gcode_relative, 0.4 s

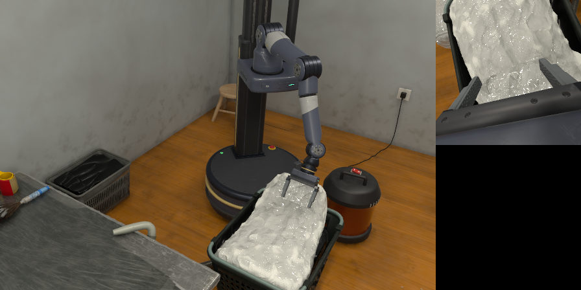R 652 -37 158, 39 -44 -81, -74 -68 1, 109. Camera 1889 -658 1229, -83 19 -52, 21 98 2

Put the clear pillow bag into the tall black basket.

G91 G1 X-23.8 Y26.8 Z74.2 A3.6 B3.1 C0.1 S109.9
